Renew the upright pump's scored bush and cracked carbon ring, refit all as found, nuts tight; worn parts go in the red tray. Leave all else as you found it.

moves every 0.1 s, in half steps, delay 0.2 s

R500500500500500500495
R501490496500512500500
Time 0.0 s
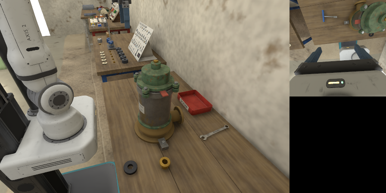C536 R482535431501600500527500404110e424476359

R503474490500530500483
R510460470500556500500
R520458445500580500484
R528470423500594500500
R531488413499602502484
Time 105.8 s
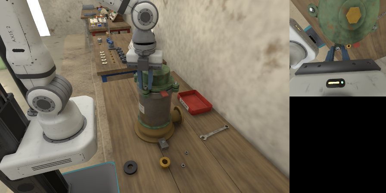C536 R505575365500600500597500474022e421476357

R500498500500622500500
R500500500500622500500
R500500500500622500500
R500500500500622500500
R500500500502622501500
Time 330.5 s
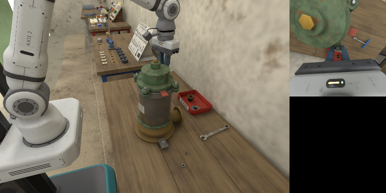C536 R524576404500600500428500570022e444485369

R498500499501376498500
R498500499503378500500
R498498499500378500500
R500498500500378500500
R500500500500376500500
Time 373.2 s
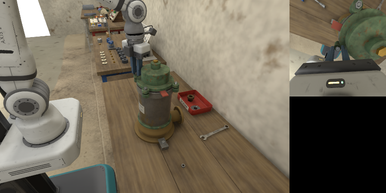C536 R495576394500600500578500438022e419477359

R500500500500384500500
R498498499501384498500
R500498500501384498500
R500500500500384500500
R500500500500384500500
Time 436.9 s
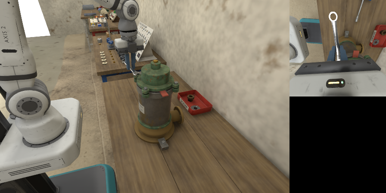C536 R488576408500600499592501538013e420477362

R528500503501544498500
R529500502501544498500
R530500500501544498500
R531500499501546498500
R531500496500546497500
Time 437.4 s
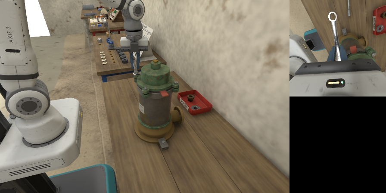C536 R493576410499600500600501504014e424478364

R532500494500546497500
R532500492500546497500
R533500490500546497500
R533500487499546494500
R531500486499544494500
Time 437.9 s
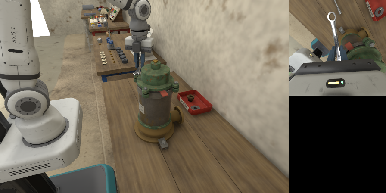C536 R499576410498600500595502469014e428479366

R524500488498530496500
hold
hold
hold
R508500496498494496500
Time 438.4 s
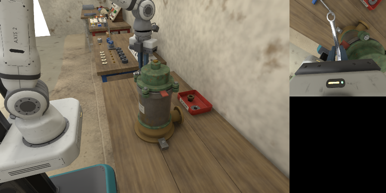C536 R502576409498600501585502447014e430480366

R503500502498482496500
R503498515500484497500
R506494525
R509482524
R512466517501502498500
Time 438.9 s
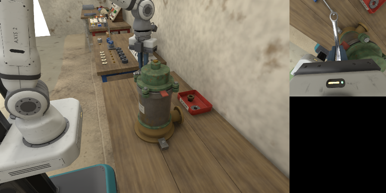C536 R502576410499600500589500455013e430480367

R530458520501506498500
R555458527500508500500
R582464528499510502500
R597470521500512500500
R604476506501514498500
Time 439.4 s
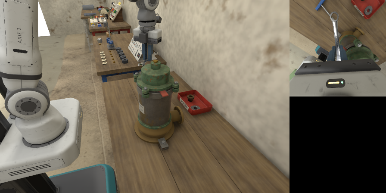C536 R509568416500600500588500452013e434481369

R604482489501514498500
R597490466500514500500
R585496442498514499500
R566504420500514497500
R549514409501514498500
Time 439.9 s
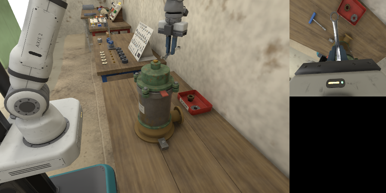C536 R535563416499600500581501442013e452490375

R528524411500512500500
R514532420500512500500
R503536447498508499500
R501538473498504499500
R500538493
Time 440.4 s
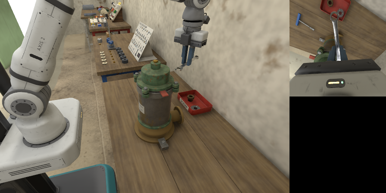C536 R546567394500600501574501432013e459492368

R500532500
R497516500
R499504502
hold
hold
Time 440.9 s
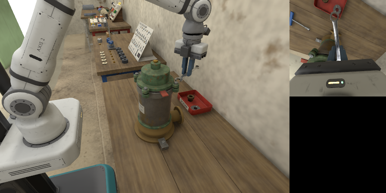C536 R546576391500600500572500431013e460493367

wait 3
R497502498
R494506495500502500500
R492504494
R495500494
R502500491500506500500
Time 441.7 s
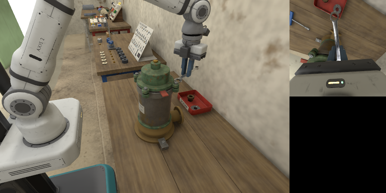C536 R546576390500600500572500431013e459493367

R508500486502514501500
R515500481500524500500
R516500479500532500500
R515500477498536499500
R514498475498536499500
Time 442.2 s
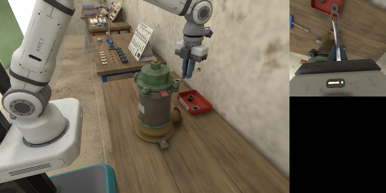C536 R547577387500600500565501424013e460493366

R508498476498532499500
R504498478500526500500
R498498483500516500500
R493498490
R492498494
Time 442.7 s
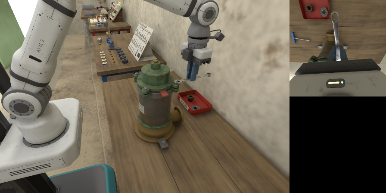C536 R549577382500600501538501408013e462494364

R494498495498502499500
R497500490500516500500
R502500484500530500500
R505500481500538500500
R504500478499542502500
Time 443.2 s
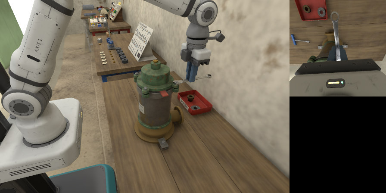C536 R548576380500600500532500405013e460492363

R504500475499542502500
R501498476499542502500
R499498474498544499500
R498498473498544499500
R495498474499544502500
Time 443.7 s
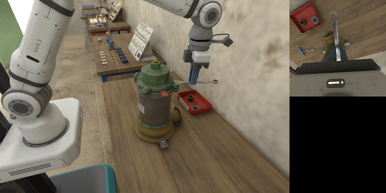C536 R549577375500600501499501400013e461493361

R492498474499544502500
R491498473499544502500
R489498474499544502500
R487498475499544502500
R485498476497546500500
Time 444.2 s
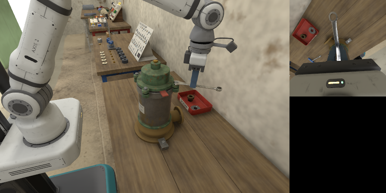C536 R548577370500600501463501407013e460492359

R484498475496546502500
R481498475499546502500
R480498477499546502500
R477498477498546503500
R476498479498546503500
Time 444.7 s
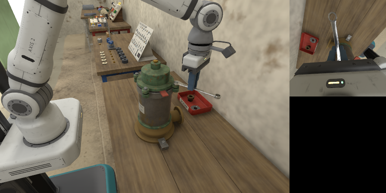C536 R546577365501600501434501425014e457490357

R473498479498548503500
R471498482499548504500
R469498484499546504500
R468498486499546504500
R467498487499544504500
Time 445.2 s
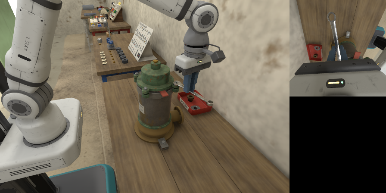C536 R542577362502600501411502454014e453488355

R472498491498532506500
hold
hold
R484498495
hold
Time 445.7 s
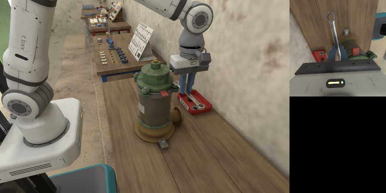C536 R539577360502600501403502477015e450486355

hold
R491498498499492504500
R500498497499480504500
R507498490499484504500
R513496480
R513486477500496500500
R505474484500490500500
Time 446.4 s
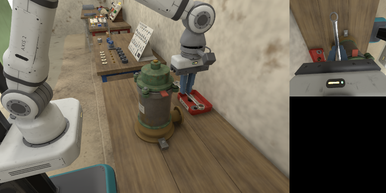C536 R540577360500600500405500468013e452487355

R482466484498468499500
R462468481500446500500
R439472484500428500500
R430478496500422500500
R438492518500424500500
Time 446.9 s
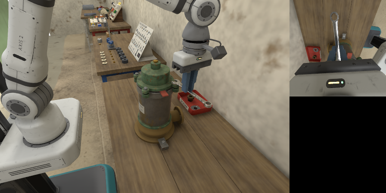C536 R538571354500600500415500448013e449485353

R453504535500432500500
R476520532500454500500
R491530518500478500500
R498534506
R500530503
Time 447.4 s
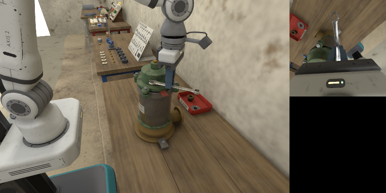C536 R524570358500600500460500408013e436481354

R499516502500500500500
R500506500
hold
hold
hold
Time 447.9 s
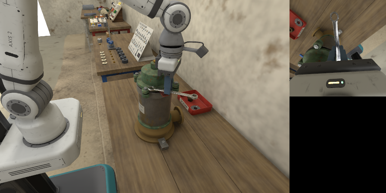C536 R524576359500600500463500407013e438481354

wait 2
R497500500
R496502502
R495502504
R493500502
R492498494500506500500
R488498486500512500500
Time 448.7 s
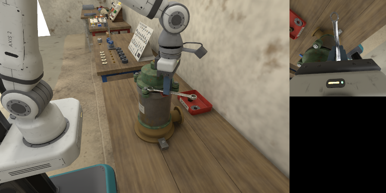C536 R523577360500600500463500407013e438481354

R487500480502524501500
R485500476500532500500
R485498476499536502500
R481498478499536502500
R479498484499532502500
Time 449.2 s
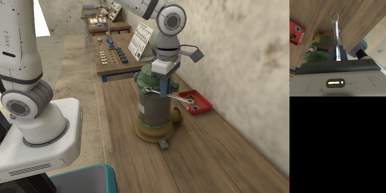C536 R521576356501600501445501417013e436480353

R481498488499526502500
R485498493499516502500
R489500501
R491500506
R492498504500500500500
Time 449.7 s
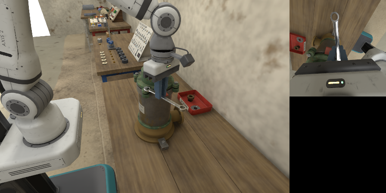C536 R517576353500600500426500432013e432479353

R491498498500514500500
R486500492500530500500
R483500489500536500500
R481500488500538500500
R480500490499540502500
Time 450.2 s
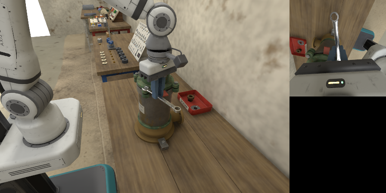C536 R514576353500600500419500442013e430479353

R477500490500540503500
R477500490500540503500
R476500492500540503500
R475500493499540502500
R475498496499542502500
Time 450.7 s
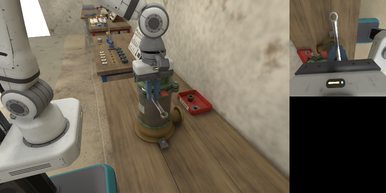C536 R510576350501600500404501472013e426478352

R474498498500542503500
R473500499500542503500
R472500501500542503500
R472500504500542503500
R472500504500542503500
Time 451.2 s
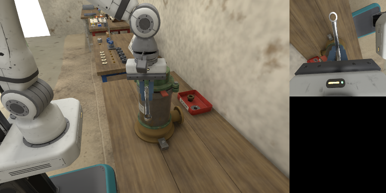C536 R505576349501600500400501505013e421477352

R472500507500542503500
R471498508500544503500
R471498511502544504500
R473498512502544504500
R472498514502544504500
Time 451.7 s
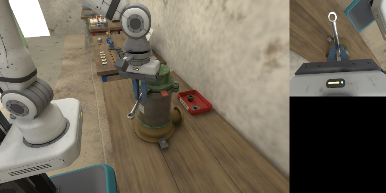C536 R500576350501600499407502537014e416477352

R472498517502544504500
R473498519502544504500
R474498521503544502500
R476498522503542502500
R481498518503530502500
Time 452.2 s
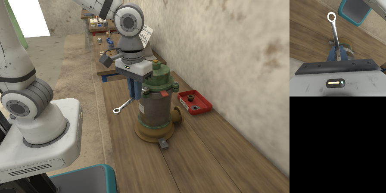C536 R496576352501600499425502566014e412476353

hold
R489500511504508505500
hold
hold
R495500504503492502500
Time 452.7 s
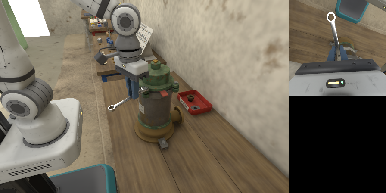C536 R494576354501600499434502575014e410476353

R498498496503480502500
R492498484503484502500
R487492475502490501500
R489476484500480500500
R494458501500462500500
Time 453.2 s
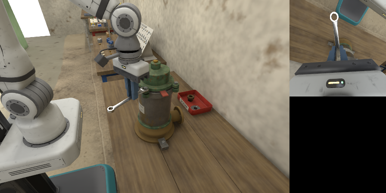C536 R493576351500600500427500569013e410476353

R504450518500436500500
R510452533500416500500
R514458544500408500500
R513462548500406500500
R514466551501406498500
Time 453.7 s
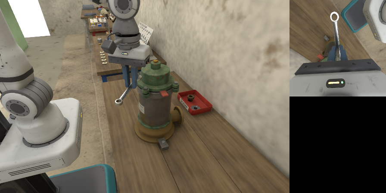C536 R493566355500600500403500524013e406476353

R514468554501406498500
R514472554500406500500
R514474554500406500500
R516476555502406501500
R515476557503406500500
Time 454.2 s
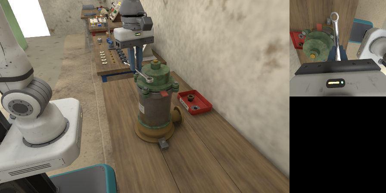C536 R497557368500600499418500442013e408476353

R516480558501406498500
R516482558501406498500
R516484558500406500500
R516486558500406500500
R517490561500406500500
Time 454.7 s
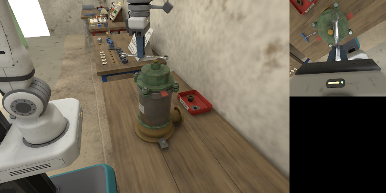C536 R501552383500600500490500401013e413476355

R517492561503406500500
R518496559503406500500
R518500559501406498500
R518506559501406498500
R516512558500406500500
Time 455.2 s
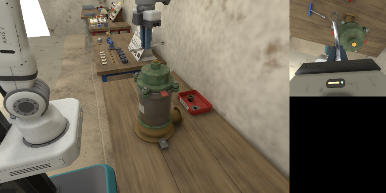C536 R506550399500600500568500427013e422477360

R516520555500406500500
R515528552501406498500
R513538545501406498500
R511546539501408498500
R508554529501420498500
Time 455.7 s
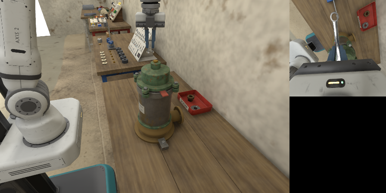C536 R510555414500600500600500504013e430480367

R505560519502438501500
R503558510500466500500
R502552504500488500500
R500542500
R498534499
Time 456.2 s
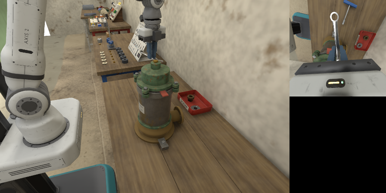C536 R512570420500600500584500555013e437483372

R498520499
hold
hold
hold
hold
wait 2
